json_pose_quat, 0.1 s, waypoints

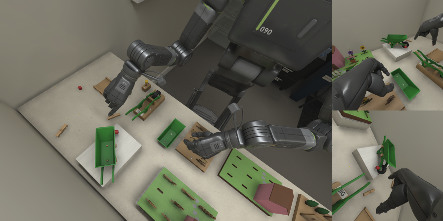R 435 -394 922, 3 -37 -93, 99 12 -2, 63, tips 15 -7 125, 15 99 126, 6 43 74, -10 40 66, -21 39 59. L 406 -79 910, -23 -51 -83, -91 41 0, 13, tips 15 -27 124, 16 -67 126, 6 -43 75, -10 -40 66, -21 -39 60. Base. Camera 649 -136 1457, -47 -13 -87, -48 87 13
{"right": {"position": [0.435, -0.394, 0.922], "rotation": [0.135, 0.649, 0.737, -0.131], "gripper": 0.063, "thumb": [0.015, -0.007, 0.125], "index": [0.015, 0.099, 0.126], "middle": [0.006, 0.043, 0.074], "ring": [-0.010, 0.040, 0.066], "little": [-0.021, 0.039, 0.059]}, "left": {"position": [0.406, -0.079, 0.910], "rotation": [0.243, 0.520, -0.803, 0.158], "gripper": 0.013, "thumb": [0.015, -0.027, 0.124], "index": [0.016, -0.067, 0.126], "middle": [0.006, -0.043, 0.075], "ring": [-0.010, -0.040, 0.066], "little": [-0.021, -0.039, 0.060]}, "base": [0.000, 0.000, 0.000]}

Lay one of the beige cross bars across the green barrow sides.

{"right": {"position": [0.438, -0.399, 0.911], "rotation": [0.118, 0.685, 0.708, -0.124], "index": [0.015, 0.101, 0.126], "middle": [0.006, 0.044, 0.073]}, "left": {"thumb": [0.015, -0.026, 0.124], "ring": [-0.010, -0.040, 0.065]}, "base": [0.000, 0.001, 0.001]}
